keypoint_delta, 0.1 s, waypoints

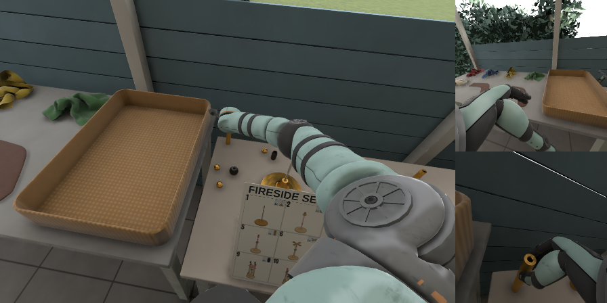R 39 613 700, -30 91 30, 71 0 71, 13, tips 13 26 104, 18 52 105, 3 50 105. L -548 290 27, 57 77 30, 47 0 -88, 81, tips 13 10 103, 18 -89 104, 3 -90 105. Base. Head -39 44. Camera 701, 4 73 68, 100 -5 0

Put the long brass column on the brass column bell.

R501422499513505492490504478t503520493i499485495m501494498 L500500500500500500500500500 B500500500
